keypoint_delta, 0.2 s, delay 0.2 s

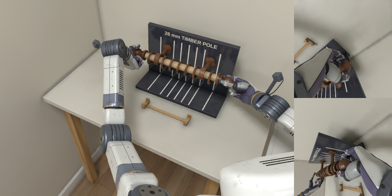R 286 685 769, -87 0 49, 44 46 77, 31, tips 15 24 124, 24 70 125, 6 70 125, -10 41 66, -22 39 59. L -55 684 958, 49 14 86, 7 -99 13, 43, tips 15 -18 125, 24 -76 126, 6 -76 125, -10 -41 66, -22 -39 59. Base. Camera 866, -1 71 70, 100 2 0

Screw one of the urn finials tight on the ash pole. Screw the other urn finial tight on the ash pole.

R501501501512503519489496479t500507499i500495500m500496500r500500500l501499499 L501530500495466490508423512t500492499i500507499m500506499r500500500l501500499 B500500500
